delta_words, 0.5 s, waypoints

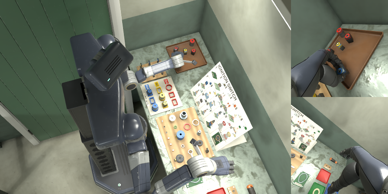R 272 1393 338, 0 100 0, 96 0 29, 96, tips 15 -12 123, 21 106 124, 4 106 125, -13 107 122, -28 104 102. L 180 1796 1108, -1 100 0, -14 0 -99, 14, tips 15 -31 124, 23 -60 125, 6 -60 125, -10 -40 62, -21 -39 56. Base. Camera 1838, -2 90 44, 100 2 0

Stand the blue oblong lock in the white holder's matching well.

R tipaway 0 L left 37 up 41 near 52 cw 11 close 14t503473490i498514495m499514494r500499495l500499497 B500500500
